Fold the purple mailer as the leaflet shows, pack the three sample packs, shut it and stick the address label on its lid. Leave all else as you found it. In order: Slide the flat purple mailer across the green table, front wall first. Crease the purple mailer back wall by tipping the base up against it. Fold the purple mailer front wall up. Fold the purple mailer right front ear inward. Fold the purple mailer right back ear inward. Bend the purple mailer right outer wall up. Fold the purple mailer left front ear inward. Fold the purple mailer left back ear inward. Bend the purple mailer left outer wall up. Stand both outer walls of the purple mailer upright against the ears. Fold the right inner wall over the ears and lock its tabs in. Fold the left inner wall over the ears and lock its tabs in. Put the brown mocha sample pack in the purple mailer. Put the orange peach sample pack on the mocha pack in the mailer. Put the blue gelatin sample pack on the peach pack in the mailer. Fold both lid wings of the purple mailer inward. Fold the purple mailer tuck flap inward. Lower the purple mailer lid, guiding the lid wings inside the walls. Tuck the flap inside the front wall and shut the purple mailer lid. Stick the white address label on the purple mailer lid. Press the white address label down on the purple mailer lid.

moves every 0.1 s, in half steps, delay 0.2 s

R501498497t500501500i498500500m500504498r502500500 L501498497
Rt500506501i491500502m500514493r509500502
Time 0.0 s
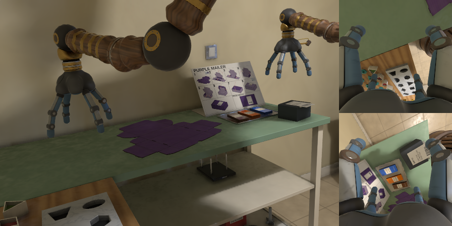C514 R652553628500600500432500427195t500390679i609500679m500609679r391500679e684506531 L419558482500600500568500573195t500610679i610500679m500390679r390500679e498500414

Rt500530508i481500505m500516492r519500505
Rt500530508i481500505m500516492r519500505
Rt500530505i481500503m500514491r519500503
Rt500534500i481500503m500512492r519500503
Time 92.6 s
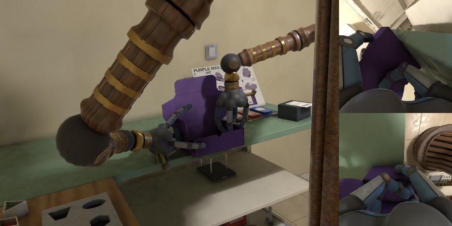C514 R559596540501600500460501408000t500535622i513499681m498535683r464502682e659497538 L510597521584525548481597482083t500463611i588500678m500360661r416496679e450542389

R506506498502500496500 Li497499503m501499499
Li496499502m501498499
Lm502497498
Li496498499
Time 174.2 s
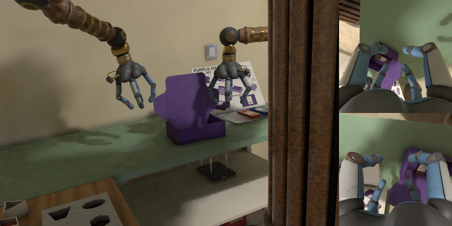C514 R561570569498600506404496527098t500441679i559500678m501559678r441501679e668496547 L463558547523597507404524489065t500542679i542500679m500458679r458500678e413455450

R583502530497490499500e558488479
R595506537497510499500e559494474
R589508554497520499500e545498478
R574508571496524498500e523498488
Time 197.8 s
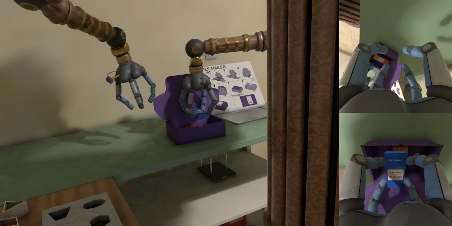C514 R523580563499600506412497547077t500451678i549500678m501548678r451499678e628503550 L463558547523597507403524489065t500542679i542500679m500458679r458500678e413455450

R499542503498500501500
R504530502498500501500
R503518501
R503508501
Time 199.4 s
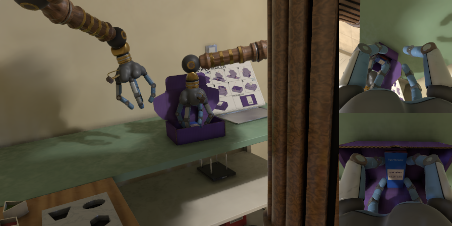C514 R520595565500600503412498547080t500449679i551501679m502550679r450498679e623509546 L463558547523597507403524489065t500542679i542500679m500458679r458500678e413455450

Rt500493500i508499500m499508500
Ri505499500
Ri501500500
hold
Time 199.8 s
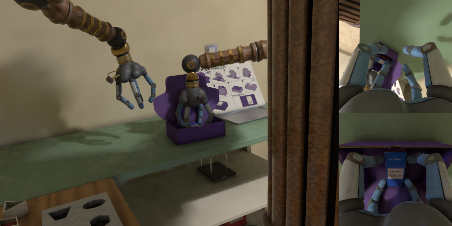C514 R520595565500600503412498547092t500443679i556500679m501555679r444499679e623509546 L463558547523597507403524489065t500542679i542500679m500458679r458500678e413455450

hold
R503494498
R502484496
R502470496501500502500
R504458495504500502500e504480509
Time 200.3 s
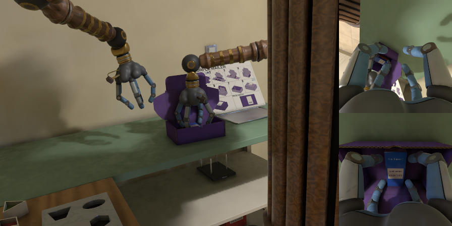C514 R520594565500600503412498547099t500441679i559500679m500559679r441500679e623509546 L463558547523597507403524489065t500542679i542500679m500458679r458500678e413455450

R506462494
R504480495
hold
hold
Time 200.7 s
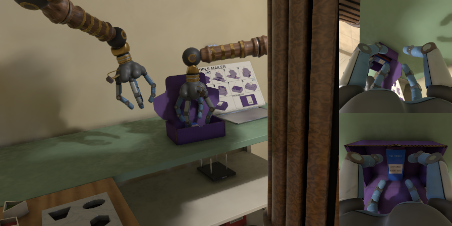C514 R520587564498600505412496547099t500441679i559500679m500559679r441500679e625505548 L463558547523597507403524489065t500542679i542500679m500458679r458500678e413455450

hold
R512482497502498499500t500505500i495500500m500495500r505500500
R523464495503496501500t500511500i489500500m500489500r511500500
R538440492504492502500t500512500i488500500m500488500r512500500
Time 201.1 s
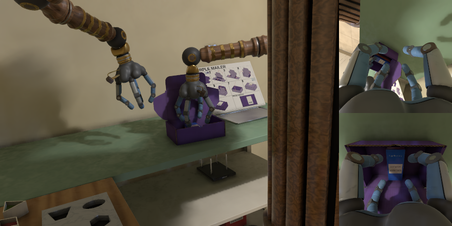C514 R520587564499600505411497546098t500441679i559500679m500559679r441500679e625505548 L463558547523597507404524489065t500542679i542500679m500458679r458500678e413455450

R557424492504488502500t500512500i488500500m500488500r512500500e559466517
R575426499499486506500t500504499i494500499m500494499r506500499e580468513
R590442507493484507500t500514495i480500493m500480493r520500493e601482502 L503496501
R600456514489482509500t500502500i498500500m500498500r502500500e608494490 L504490514500498500500
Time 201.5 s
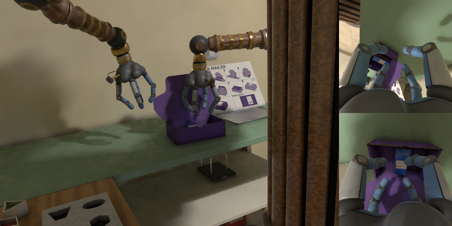C514 R530573563496600508408494540070t500456679i545500679m500545679r455500679e634501551 L463558547523597507404524490065t500542679i542500679m500458679r458500678e413455450

R602464522488482510500t500509497i488500496m500488496r512500496e608494483 L507480529501496497500
R595466534488482510500t500495503i507500504m500507504r493500504e597492481 L504464550501496494500
R583462544490480511500t500496502r494500503e579486482 L501452568500496493500
R560460552496474512500 L503446579499496491500
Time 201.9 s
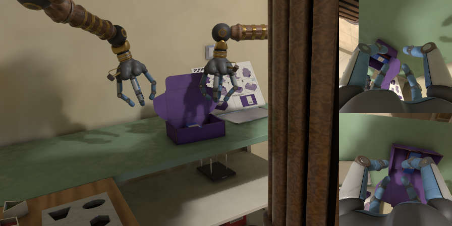C514 R550564567488599500405489528051t500464676i534500676m500534675r466500675e658498549 L464555552525597507404526488065t500542679i542500679m500458679r458500678e413455452

R540460558500468512500 L510450579499494491500e530502566
R526458566505466511500i501500500r499500500 L528466570500492493500e532502565
R518454572505466511500 L548478557500490493500e532506560
R511454573506466513500 L560496538500488496500
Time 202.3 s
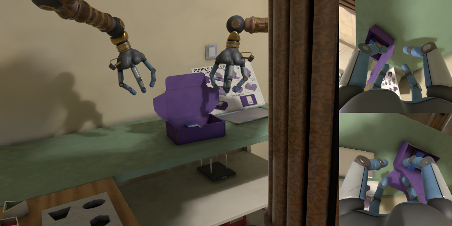C514 R561555579480598494402481508064t500458679i542500679m500542679r458500679e672495546 L465545569531595508407532484065t500542679i542500679m500458679r458500678e418455462

R505458571506466513500 L559508522497488499500
R495464563506466513500 L548508512497490499500
R486470552506466513500e466482517 L530504507
R470482531504474509500 L514502500500496500500
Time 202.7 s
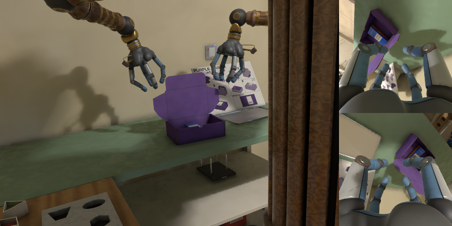C514 R563546595473596492406472482064t500458679i542500679m500542679r458500679e672490547 L477545577533594508409534475065t500542679i542500679m500458679r458500678e423456472

R457494511503486508500
R446504494500498504500
R444508484500508500500
R456508483499510498500
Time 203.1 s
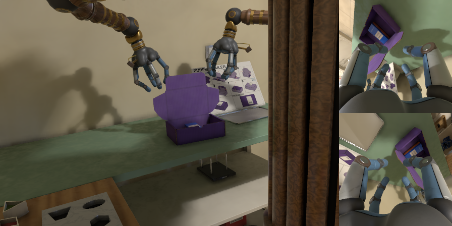C514 R555543601468594488412466466064t500458679i542500679m500542679r458500679e665487550 L480546578533594508410534473065t500542679i542500679m500458679r458500678e425456474

R472506487499508498500
R488502493
Re492496503
hold
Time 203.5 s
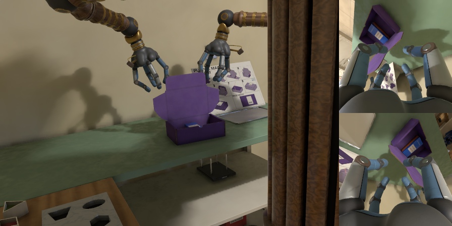C514 R546545598468594489410467472064t500458679i542500679m500542679r458500679e658489552 L480545578533594508410534473065t500542679i542500679m500458679r458500678e425456474

hold
R498506497 L507506500
R492516495498502501500 L513516501
R486528493 L518528503500498500500e513518520
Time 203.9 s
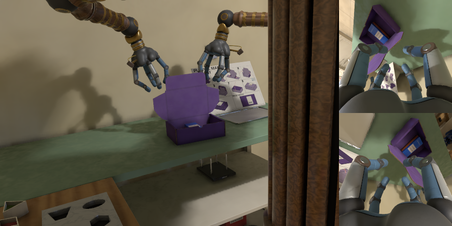C514 R546545598468594489410466472064t500458679i542500679m500542679r458500679e658488552 L480546578533594509410534473065t500542679i542500679m500458679r458500678e425456474

R482538490500504500500 L522536505499496498500e515518524
R480542491499506498500 L525540505497494499500
R482536495497510499500 L522538505497490499500
R489522498493520497500 L513522506494480499500
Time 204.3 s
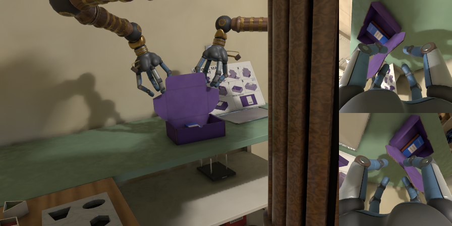C514 R542552597468594489409466474064t500458679i542500679m500542679r458500679e656491552 L484552579533594508411534471065t500542679i542500679m500458679r458500678e426458477

R498506501491530497500 L503504505490472499500
R502498503489534498500e491496504 L498498501489468498500
R505498504488534496500 L497498499489466498500e508494512
R507498500488534496500 L496498498489464498500
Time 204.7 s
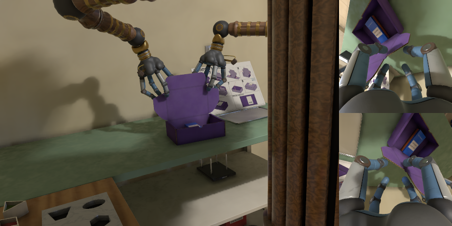C514 R540557597468594489406467492064t500458679i542500679m500542679r458500679e653494551 L486557581533594508417533455065t500542679i542500679m500458679r458500678e428461480

R509500496488534496500 L497498495488466496500
R511500495490534495500 L496500491488466496500
R510500494490534495500e494504499 L495500489489466498500e503494505
R510500494489534498500e501504497 L497500488489466498500i499500500e504490507
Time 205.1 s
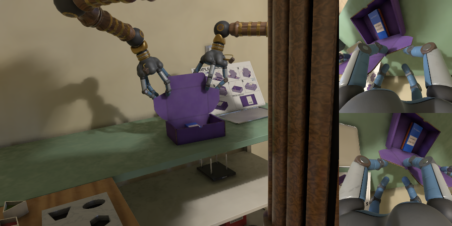C514 R541557598468594488406471520064t500458679i542500679m500542679r458500679e653495551 L484557580533594508433530432064t500542679i543500679m500458679r458500678e428459480

R509500492489534498500 L498500489489466498500
R509502492488534496500 L501502490486466497500i497499500
R506502491488534496500t500499500i497502499 L502502489486466497500i497498499
R505502490488534496500 L502502489489464498500i497497499e505492508
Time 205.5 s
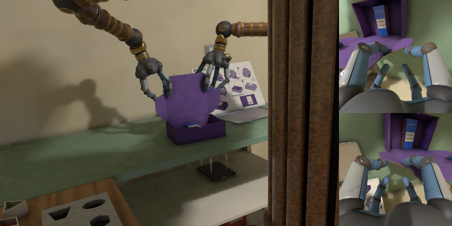C514 R543557596468594489414476545064t500458679i544498680m500542679r458500679e656496550 L483558578533594509454524415064t500542679i544502679m500458679r458500678e428456479

R504502488488534496500i497503499 L504500488489464498500e505492508
R503502486488536496500 L509500487488466496500t500501501e505496508
R502502484488536496500i499504500 L510502486488466496500i499496500e506496510
R499502484488534496500t500499501 L511502488489464498500e507490507
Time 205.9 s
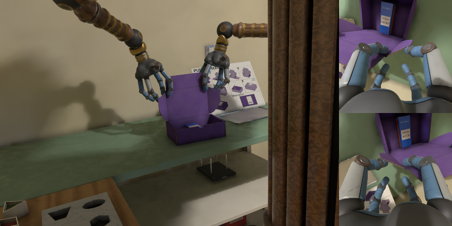C514 R544558595468594488428484568064t500458678i541498678m500542679r458500679e657498549 L483558576533594508478516404064t500542678i541502678m500458679r458500678e427454478

R495504482488534496500e493510500 L517502489489464498500e509494511
R488502481490534495500i501504500e487502501 L523502492489466498500e512494516
R483502480491530497500e482502502 L527502494489470498500i501497501e515494519
R481502481492520498500i502503501 L527502497492480498500t500502501e515500519
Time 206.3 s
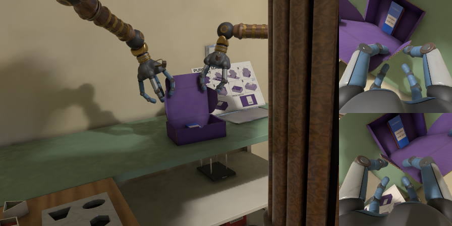C514 R544559592468594488448493585064t500459679i540500678m500542679r458500679e658500549 L486559574533594509504508400063t500541679i540500678m500458679r458500678e428451478

R484500489497510499500 L520500501496490498500i502498501e511502514
R493498497501500502500t500498501i503502501 L507498500500502500500e505510508
R506496501504490502500t500498500i502501500 L494494499506512501500t500502500i502498500e498516501
R517494508507480503500t500498500i502501500 L483490499508522502500i502499500
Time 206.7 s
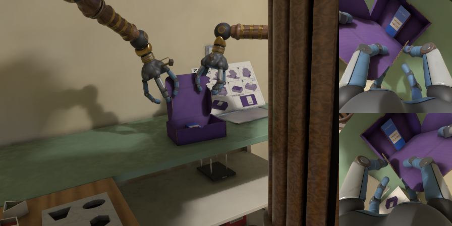C514 R540559589468594488459497591064t500458679i541501679m500542679r458500679e656500549 L490560574533594508517502401064t500542679i541499679m500458679r458500678e430448480

R522490512509472503500i501500500 L476488499511530502500
R518484513512468504500i500499500 L479484501514534503500i500501500e496514498
R511482510512466504500i499498500 L488482503514536503500t500499500i499502500
R505480508512466504500t500501500 L494478506512536504500
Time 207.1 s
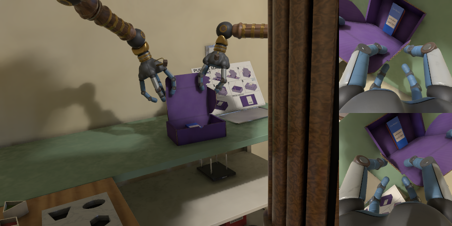C514 R543558592468594488444491583066t500456679i543502679m500542679r458500679e657499549 L486558574533594508498509400066t500544679i543498679m500458679r458500678e428450478

R503478508510468505500 L496476505512536504500t500499500
R502474506509468503500t500501500 L491466504512536504500e501502502
R500468504511468502500t500501500 L486456497511532502500e498494497
R496456500513470501500 L486456471508520502500e485480474
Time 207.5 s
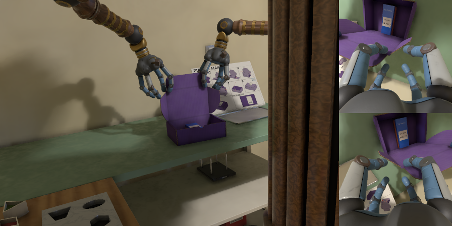C514 R544554594468594488428483567065t500457679i542500679m500542679r458500679e658496550 L484554576533594508474518405065t500543679i542500679m500458679r458500678e427452477

R487446494512476497500e478456517 L493466441e476476456
R466448477510488486500e451444524 L506488413500496500500e469480448
R447458465510500479500e426444526 L516512399497490499500e471486447
R449474469509504480500 L520538402496488498500e476496451
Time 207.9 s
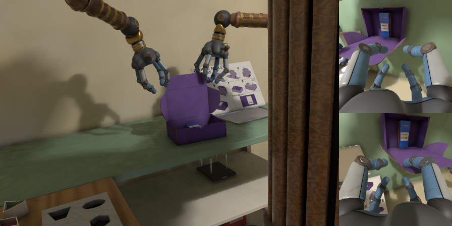C514 R542544594471595490414479547064t500458679i542500679m500542679r458500679e656490552 L482545568533594509459523412065t500543679i542500679m500458679r458500678e423446470

R465484479506502487500 L519554414498490497500e481512462
R486492490 L519576445503500493500e484550479
R501496497 L520596475506508491500e488582493
R504498500500500500500 L517604496506512491500e495600508
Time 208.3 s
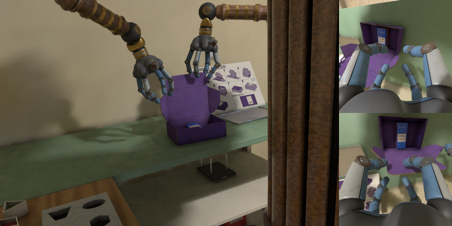C514 R533539588483599496413487547064t500458679i542500679m500542679r458500679e644480556 L485555548533594511466523409065t500543679i542500679m500458679r458500678e417444458

L512600504506510491500e504596514
L508578505506508494500e505578508
R502500496 L506552498503506498500e505556504
L503520498502502499500e505524508
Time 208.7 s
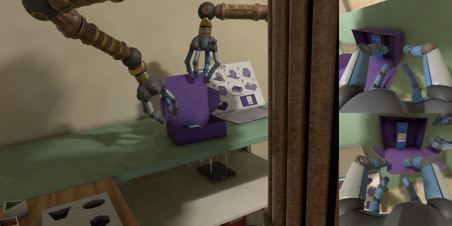C514 R533539589484599496413487547064t500458679i542500679m500542679r458500679e643479556 L488575548540591512461529412065t500543679i542500679m500458679r458500678e416462457

L503504498e503510505
hold
hold
hold
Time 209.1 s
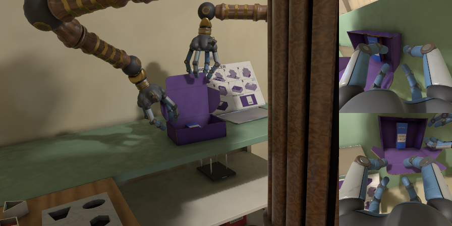C514 R533539588484599496413487547064t500458679i542500679m500542679r458500679e643480556 L488582548542590512460531414065t500543679i542500679m500458679r458500678e416469457

hold
R497500495506502498500t500506500i494500500m500493500r506500500 L502502496
R492500491514502496500t500512500i489500500m500488500r511500500 L502508496
R485504484523502492500t500513500i488500500m500487500r512500500 L504518495
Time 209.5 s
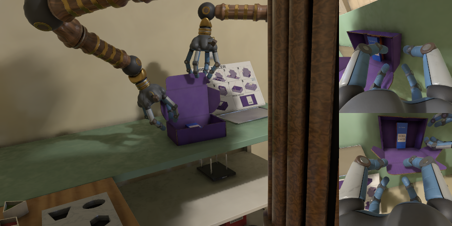C514 R533539588484599496413487547064t500458679i542500679m500542679r458500679e643480556 L489582548542590512460531414065t500543679i542500679m500458679r458500678e416469457

R480508480531502489500t500513500i487500500m500486500r513500500 L505524492
R478508484537502491500t500513500i487500500m500486500r513500500 L505528492
R478504492537502495500t500513499i487500499m500486499r513500499 L504526495e506518510
R481502500537502502500t500506499i487500499m500492499r513500499 L504520495
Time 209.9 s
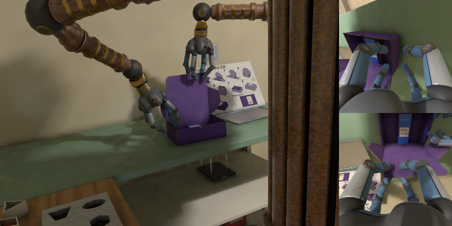C514 R529541586490598515413484546032t500474679i528500679m500527680r472500679e639477557 L489586547542590512460531414065t500543679i542500679m500458679r458500678e416471457

R487502509537502510500t500506500i494500500m500493499r506500500e503498501 L504518495
R490506514536500512500t500501500i495500500r505500500e507500500 L504518495
R493510514536500512500t500506497i492501495m500490495r509500495e506510498
R495512508538500511500t500512492i483502489m502480487r520500487 Li500502500m499502500
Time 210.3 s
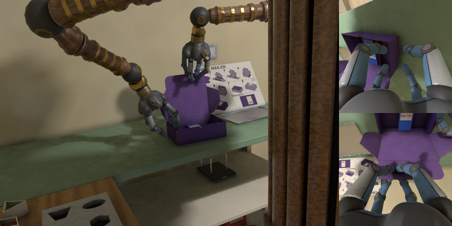C514 R524541587489591539414471542013t500484679i516499679m500517680r483500680e637475557 L489588546543589513460532414067t500543679i542499679m500456679r458500678e416474457

R499514503538500511500t500516490i477503484m503474482r527499481 Lm499503500
R503516501538500511500t500516490i476504484m504474482r527498482 Li499503501
R503518501538500511500t500516490m504474482r526497482
R503520498538500511500m504474482e496534493 Li498504501m498503501
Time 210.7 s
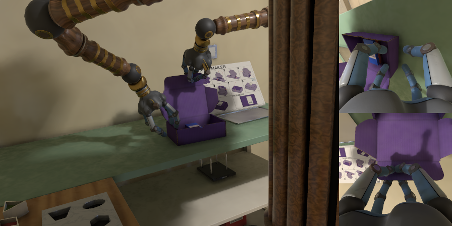C514 R523543590481574565417453530007t500487677i513497677m497514678r485502678e639478557 L489589546544589514461533414067t500543679i544498678m501456678r458500678e416474456

R506524494538500511500i478505485e493534493
R506526491539500513500m504475483r524497483e489540490 Li498505501m498504501
R506526491539500513500e484544489
R505526492538500511500e481544489 Li497505501
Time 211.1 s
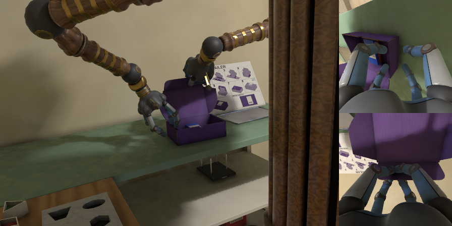C514 R523547589476552582422440515004t500488677i512497676m498512677r487501677e639484555 L489588546544589514461533414066t500543679i543498679m501457679r458500678e416474456

R504526495538500511500e475544487 Lm497504501
R504526495538502511500i478505485m503477485r522497485e470544486
R504526495537502510500e470542486 Li497505500
R503520498529500508500i478502484 Li497505500m497503500
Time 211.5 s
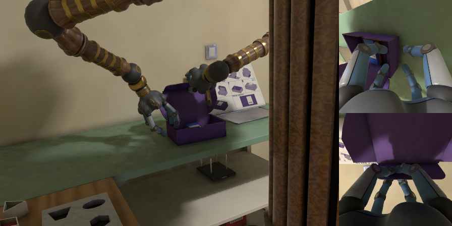C514 R524550588472525593428431497003t500488677i512498676m499511676r488501676e636493553 L489588547544589514461533414066t500543679i543499679m501458679r458500678e416474456

R503514498519500504500
R503508501511500502500
R503504501 Li497506500
hold
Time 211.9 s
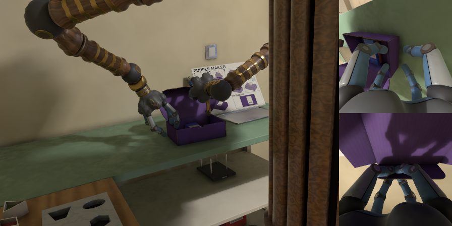C514 R524553587471506596431429484003t500488677i511498676m499511676r488500676e631500551 L489588547544589514461533414065t500543679i543499679m500458679r458500678e416474456

Rt500515490m504478486r521498486
R502502503499502498500t500511493i483502489m503483490r516498490 Lt500502500i499506500m497501500r497500501
R503498501493502497500t500504498i494501497m501494497r506499497 Lt500503500i501506500m497499500r496500501
R503494501487500494500t500499500i501500500m500501500r499500500 Li502506499m497498499
